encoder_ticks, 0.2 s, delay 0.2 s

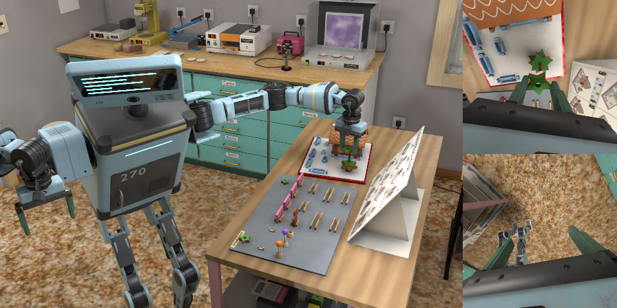R joints 33 114 15 127 122 -92 40, 328 -375 261, 0 0 -100, 0 -100 0, 110. L joints 134 89 -100 65 -93 96 80, 365 739 127, -1 1 -100, 97 25 0, 44. Torso joints 405. Base. Camera 1457 -499 1012, -74 47 -49, 56 83 -4
2424,3350,2224,3497,3442,1006,2501,110,3570,3059,907,2786,987,3143,2958,44,405,0,0,2048

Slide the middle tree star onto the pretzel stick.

2425,3349,2224,3497,3441,1006,2500,110,3547,3053,903,2733,1000,3112,2917,34,405,0,0,2048
